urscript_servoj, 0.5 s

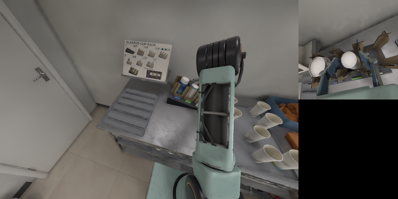R joints -18 44 -40 91 79 43 -59, 721 -22 1057, 56 24 -79, 0 -96 -29, 82. Torso joints 434. Base. Head 17 47. Camera -3 158 1570, 65 20 -73, 29 -96 0
servoj([-0.3060, 0.7717, -0.6898, 1.5939, 1.3857, 0.7534, -1.0295])
rq_move(103)
set_torso([0.434])
set_base([0.000, 0.000, 0.0000])
set_head([0.2967, 0.8187])

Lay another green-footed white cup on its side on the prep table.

servoj([-0.2761, 0.7418, -0.7809, 1.5073, 1.2771, 0.9269, -0.7407])
set_base([0.000, 0.000, 0.0001])
